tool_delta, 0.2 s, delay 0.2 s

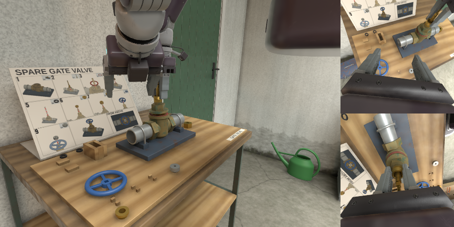R -34 114 658, -3 100 -4, 68 -1 -74, 28. L -87 63 436, -24 71 66, 94 0 34, 78. Base. Camera 297, 0 26 96, 100 -2 0

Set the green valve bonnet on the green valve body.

R499501503500500595488 L500499501 B500500500
